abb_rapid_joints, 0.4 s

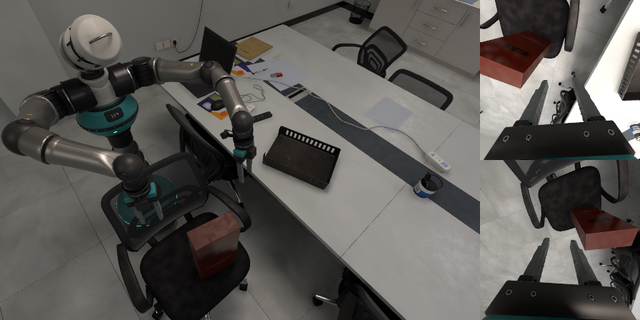R joints 117 19 -119 68 -65 78 -115, 528 -99 1063, 12 -2 -99, 40 91 3, 42. L joints 106 39 -110 63 103 -74 41, 570 255 1027, 23 -4 -97, -31 95 -11, 49. Torso joints 254. Camera 938 -157 1811, -43 44 -79, 65 76 7
T_ROB_R: MoveAbsJ [116.6,18.7,-119.3,67.9,-64.8,78.1,-114.5], vmax, fine, tool0;
T_ROB_R: g_MoveTo 42.5;
T_ROB_L: MoveAbsJ [106.0,38.7,-109.8,63.1,102.7,-73.8,41.0], vmax, fine, tool0;
T_ROB_L: g_MoveTo 49.4;
Set_torso [253.7];

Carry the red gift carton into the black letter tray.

T_ROB_R: MoveAbsJ [109.0,13.6,-126.9,64.5,-72.6,60.7,-80.3], vmax, fine, tool0;
T_ROB_R: g_MoveTo 29.6;
T_ROB_L: MoveAbsJ [97.8,37.3,-112.2,66.7,91.4,-46.0,74.3], vmax, fine, tool0;
T_ROB_L: g_MoveTo 40.4;
